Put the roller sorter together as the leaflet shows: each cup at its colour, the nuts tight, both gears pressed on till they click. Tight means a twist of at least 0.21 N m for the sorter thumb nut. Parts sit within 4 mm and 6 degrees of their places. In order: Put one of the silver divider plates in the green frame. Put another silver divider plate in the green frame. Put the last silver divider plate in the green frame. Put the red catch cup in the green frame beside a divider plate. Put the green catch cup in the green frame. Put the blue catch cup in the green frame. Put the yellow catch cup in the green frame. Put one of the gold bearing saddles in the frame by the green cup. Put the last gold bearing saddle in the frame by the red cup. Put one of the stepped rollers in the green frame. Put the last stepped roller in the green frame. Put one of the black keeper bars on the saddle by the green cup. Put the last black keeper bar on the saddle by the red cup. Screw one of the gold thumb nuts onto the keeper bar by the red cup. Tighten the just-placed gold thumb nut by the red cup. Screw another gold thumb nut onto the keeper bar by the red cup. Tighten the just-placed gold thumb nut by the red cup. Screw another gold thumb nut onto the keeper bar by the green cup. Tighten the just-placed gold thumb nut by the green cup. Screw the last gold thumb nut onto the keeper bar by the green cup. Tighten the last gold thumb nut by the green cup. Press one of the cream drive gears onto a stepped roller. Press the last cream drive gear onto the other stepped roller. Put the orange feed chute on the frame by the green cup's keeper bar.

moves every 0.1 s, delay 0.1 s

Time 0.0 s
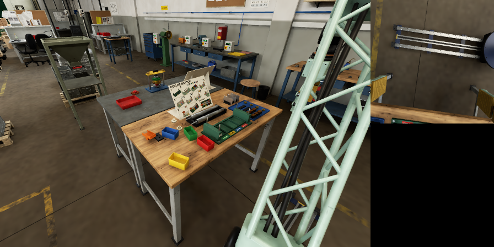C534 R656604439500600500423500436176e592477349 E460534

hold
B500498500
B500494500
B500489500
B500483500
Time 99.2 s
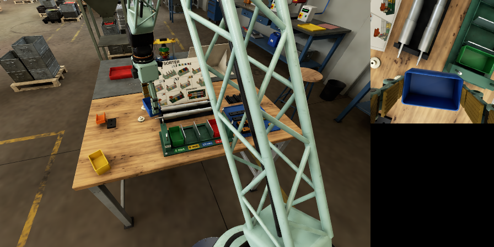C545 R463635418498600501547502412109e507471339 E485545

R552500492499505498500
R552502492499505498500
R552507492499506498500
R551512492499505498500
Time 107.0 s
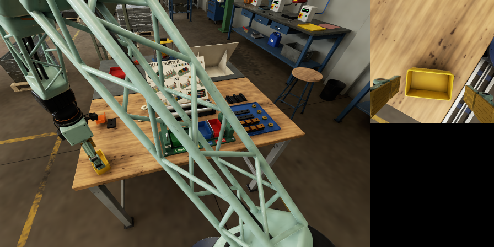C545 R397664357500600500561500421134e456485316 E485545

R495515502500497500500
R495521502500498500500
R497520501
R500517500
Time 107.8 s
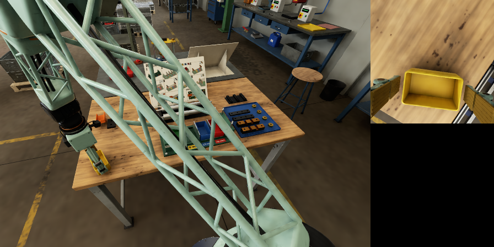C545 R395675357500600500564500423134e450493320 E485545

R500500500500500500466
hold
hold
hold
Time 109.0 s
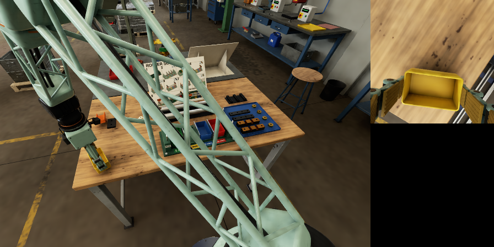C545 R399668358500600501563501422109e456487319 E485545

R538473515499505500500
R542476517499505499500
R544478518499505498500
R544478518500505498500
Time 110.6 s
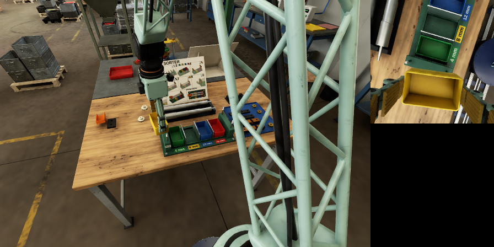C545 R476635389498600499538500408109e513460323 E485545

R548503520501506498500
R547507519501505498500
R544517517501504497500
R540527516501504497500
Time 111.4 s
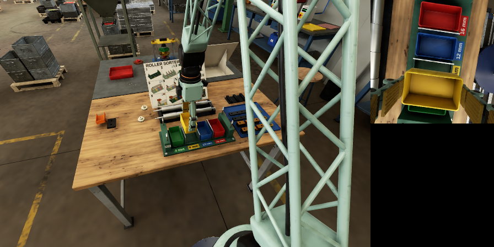C545 R507650402499600499526500403109e526466339 E485545

R503532501
R501531500
R500524500
R500516500
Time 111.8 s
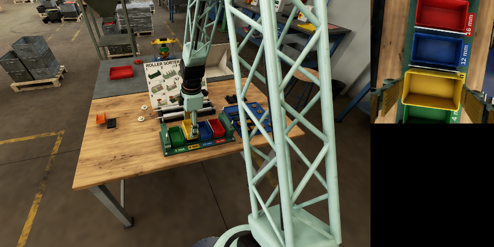C545 R509664402500600499526499403109e524474349 E485545

R500507500
hold
hold
hold
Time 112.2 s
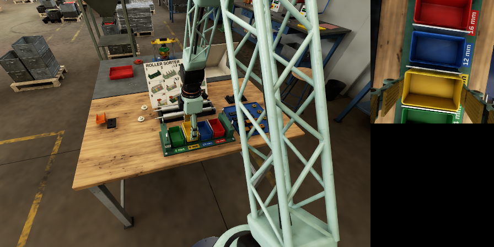C545 R509667402500600500526500403109e523476352 E485545

hold
R499502500
R499504500
R500505501
R500504500
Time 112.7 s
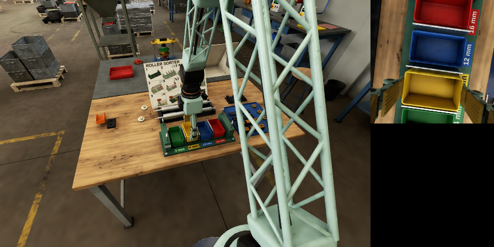C545 R509668402500600500526500403109e522477353 E485545

R500504500
R500504500
R500504500
R500505500
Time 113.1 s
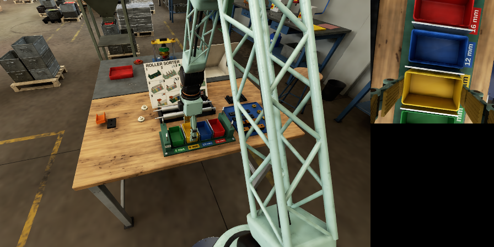C545 R509670403500600500526500403109e522479355 E485545

R500505500
R500505500
R500504500
R500504500
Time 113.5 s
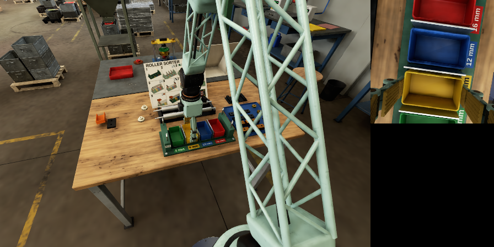C545 R509672403500600500526500403109e522480356 E485545

R500500500
hold
hold
hold
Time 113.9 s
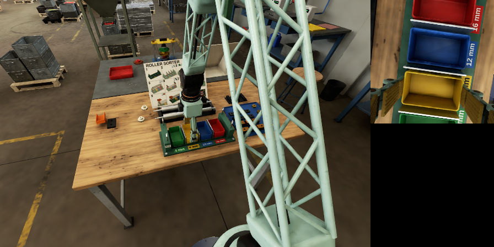C545 R509672403500600500526500403109e522480356 E485545

hold
hold
R500500500500500500515
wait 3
R500499500
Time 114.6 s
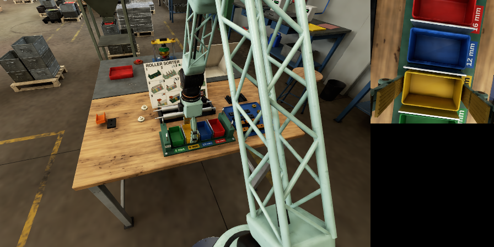C545 R509672403500600500526500403124e522480356 E485545

R500491500
R501480500500500500460
R505466501500500500460
R511459503500500500460
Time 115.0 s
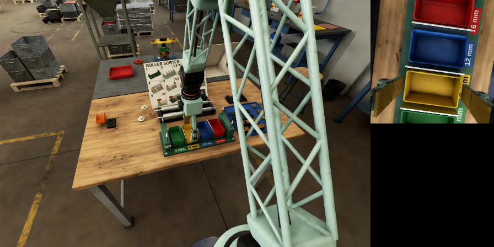C545 R509668403500600500526500403123e523477353 E485545

R525463507499500500460
R538471512499500500460
R546478515499500500460
R548481514
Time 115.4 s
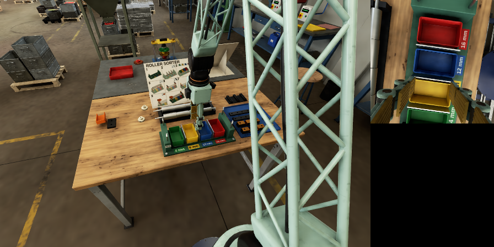C545 R522651406499600500526501404061e536467342 E485545

R548483514
R549483515
R549483514
R549485515
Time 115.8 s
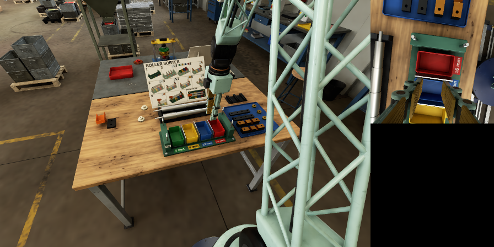C545 R543643413498600500526501404042e548465340 E485545

R550492515
R552498516
R552506516
R550511514
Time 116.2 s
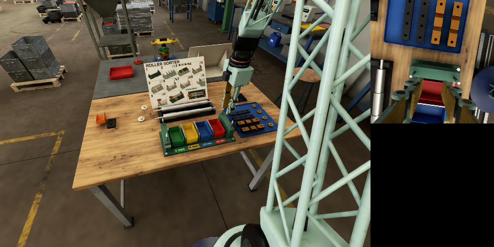C545 R565640419498600500526500404042e560467343 E485545

R547520514
R544527513
R543531513
R542532512
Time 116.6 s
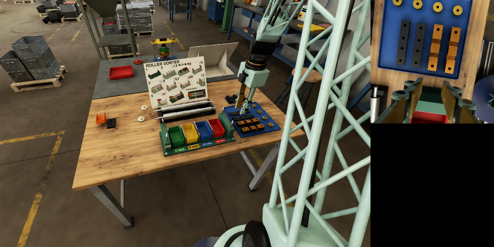C545 R585649425498600499526500404042e572476353 E485545

R538531512
R532530510
R521526506
R509521502
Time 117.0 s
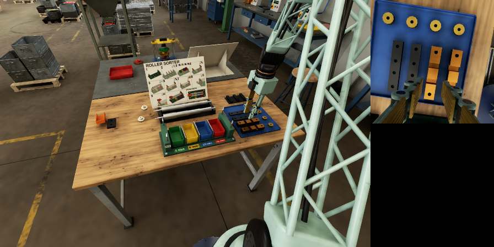C545 R600662430498600499526499403042e582485361 E485545

R502511501
hold
hold
hold
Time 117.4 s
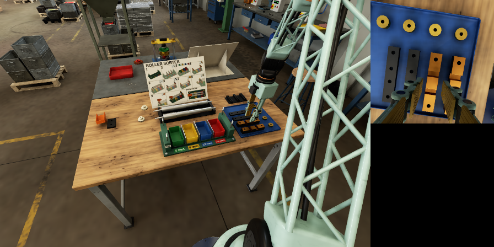C545 R601666430499600500526500403042e582487363 E485545

R500508500500501500500
R499516500500502500500
R500521501
R500520500
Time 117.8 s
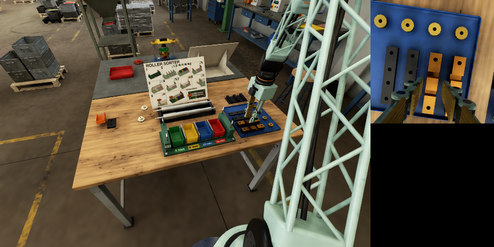C545 R601671430500600500525500403042e583490366 E485545

R500518500
R499514500
R500507500
hold
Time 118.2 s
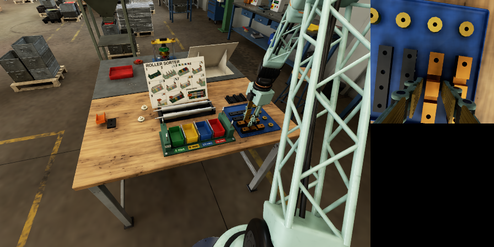C545 R601677430500600500524500403042e584494369 E485545

R500501499
R500500499500500500476
hold
hold
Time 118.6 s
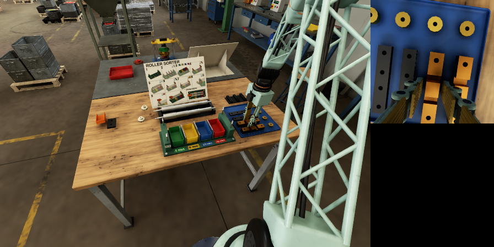C545 R601678430500600500525500403042e584494369 E485545

hold
hold
hold
hold
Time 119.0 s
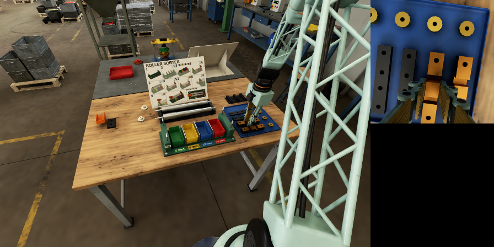C545 R601678430500600500524500403027e584494369 E485545

hold
R500490500
R499479500
R496463499500501500500
R491451498500503500500
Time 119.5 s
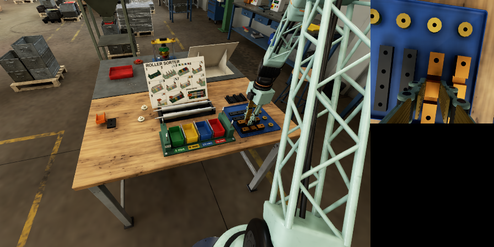C545 R601672430500600500524500403027e582488365 E485545

R483447495500506500500
R476451493500508500500
R471456492499509500500
R466459490499510500500
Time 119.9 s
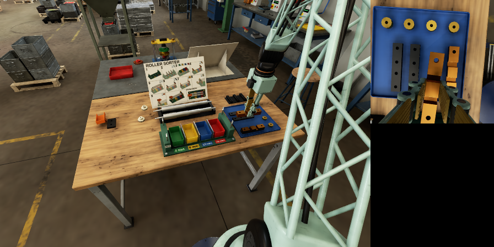C545 R593651427500600501514501401027e573475351 E485545

R459467488499514501500
R454476487499517501500
R451486487499518501500
R449492486499518501500
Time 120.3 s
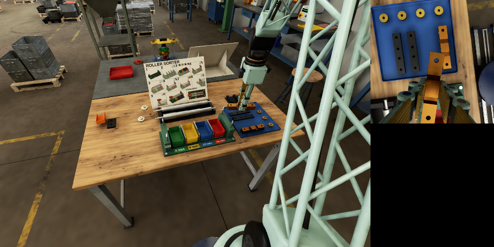C545 R575639422501600501492501400027e561467342 E485545

R449496485499518502500
R449497485499518502500
R449496484499518502500
R448496485500517502500
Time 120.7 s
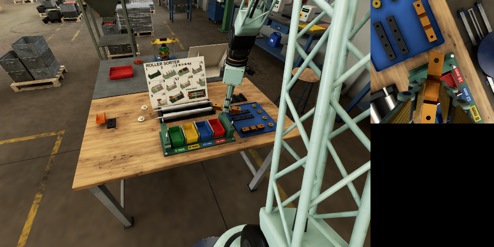C545 R552638416501600500464501407027e549464338 E485545

R448497485500517502500
R448497485499518502500
R448497484499518502500
R448497485499518502500
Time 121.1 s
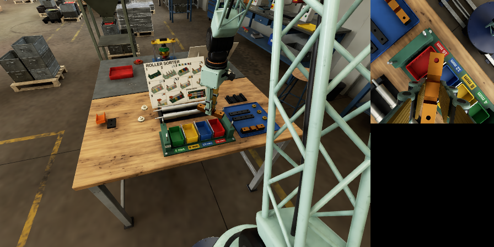C545 R532637410501600501443501418027e540462335 E485545

R448496485499518502500
R448497485499518502500
R448497484500518502500
R448497485500518502500
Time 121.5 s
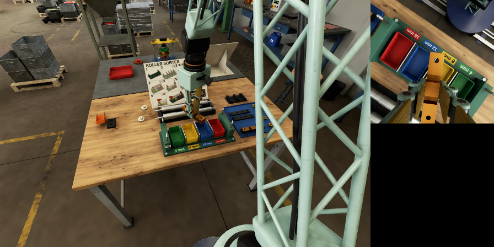C545 R507637403502600500420502440027e526461330 E485545

R448496485499518502500
R449498486499517502500
R453502486500516502500
R459506488500515502500
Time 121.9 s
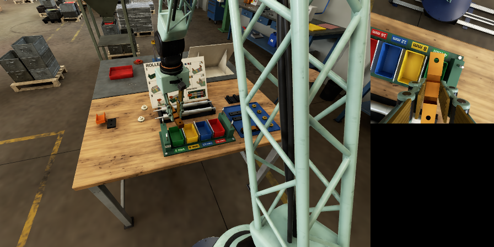C545 R485636396502600501407502464027e514462327 E485545

R475511493499509502500
R490513497
R498509499
hold
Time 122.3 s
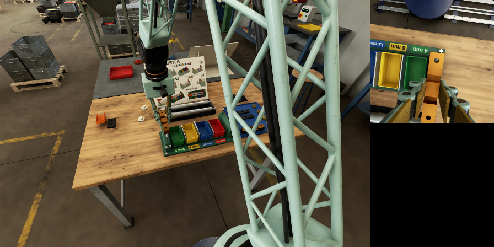C545 R475642393501600500404501474027e509465329 E485545

hold
hold
hold
R500500500
R500502500
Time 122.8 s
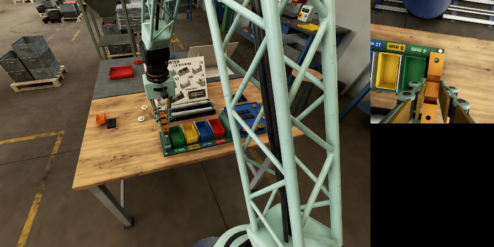C545 R475642393500600500403500474027e509465330 E485545

R501504500
R501503500
R500503500
R500503500
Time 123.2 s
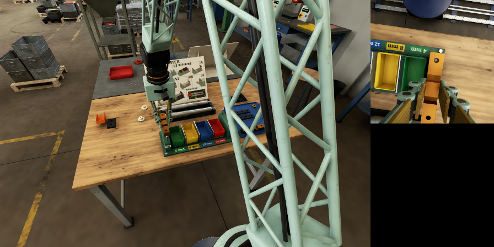C545 R476645393500600500403500474027e509466331 E485545

R500503500
R500502500
R500503500
R500503500
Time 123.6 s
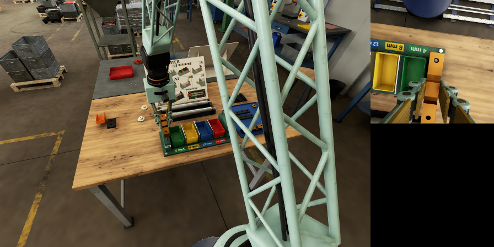C545 R476647394500600500403500474027e508467332 E485545

R500503500
R500503500
R500503500
R500503500
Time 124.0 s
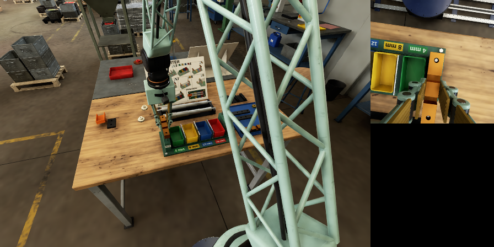C545 R476650394500600500403500474027e507468334 E485545

R500503500
R500503500
R500502499
R500503499
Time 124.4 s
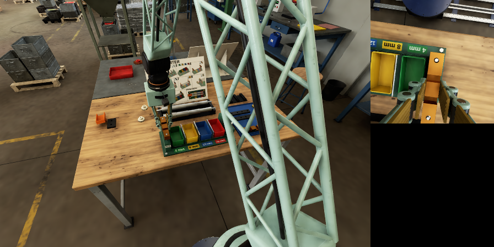C545 R476652394500600500403500474027e506469335 E485545

R500503500
R500503500
R500503500
R500504500
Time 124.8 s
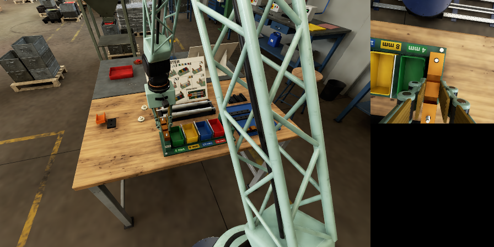C545 R476654394500600500403500474027e506470337 E485545

R500503500
R500502500
R501502499
R501503499
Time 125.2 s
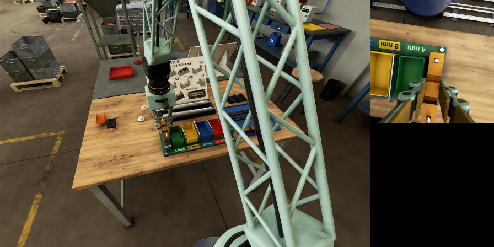C545 R475656394500600500403500474027e505472338 E485545

R500503500
R500503500
hold
R500502500
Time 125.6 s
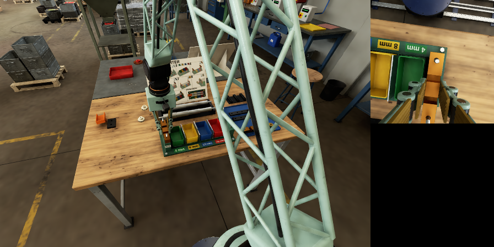C545 R476658394500600500403500474027e504472339 E485545

hold
hold
R500498500
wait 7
R500500500500500500512
hold
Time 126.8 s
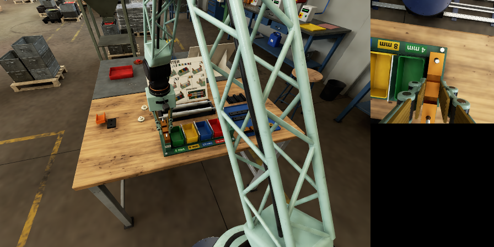C545 R476658394500600500403500474027e504472339 E485545

hold
hold
R500499500
R500492500
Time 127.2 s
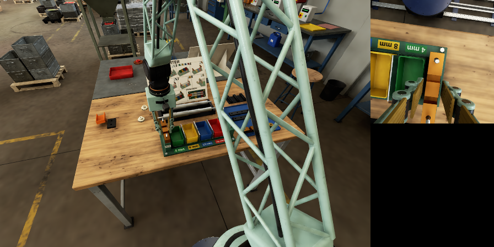C545 R476658394500600500403500474040e504472339 E485545

R500482500
R501467500
R506459501500502500503
R521463503500507500500
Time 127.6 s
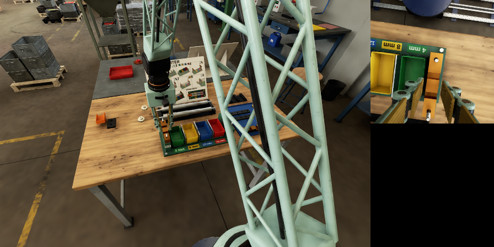C545 R476650394500600500403500474040e507468334 E485545

R537476507499513500500
R548490509499517500500
R552498509499518500500
R553501509500518499500
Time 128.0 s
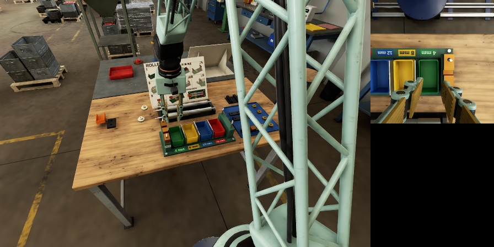C545 R493638397499600500400499494043e522461328 E485545

R553502510500519498500
R553501509500519498500
R553502509500519498500
R554501509500518498500
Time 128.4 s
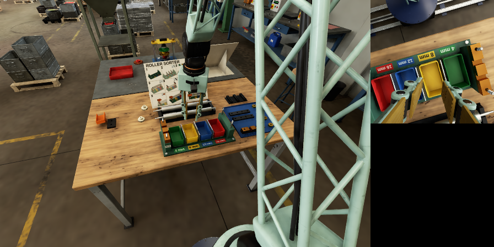C545 R516638401498600500403498523043e535460331 E485545

R553501509500518497500
R553502509500519497500
R553502509500519498500
R554502509500518498500
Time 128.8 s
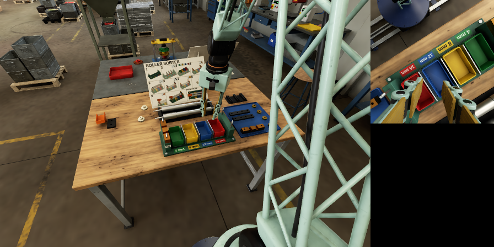C545 R539639405498600500413498549043e547461333 E485545

R554501509500518497500
R553502509500518497500
R553504509500519497500
R553508509500519498500
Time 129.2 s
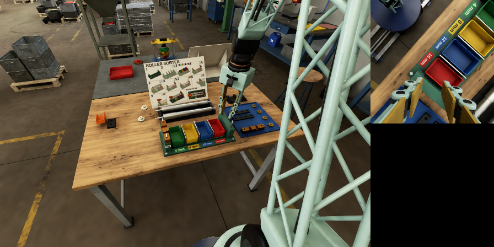C545 R562639409498600500430499571043e559463336 E485545

R552512510500519498500
R551518509500517497500
R548524508500515497500
R545529508501515498500
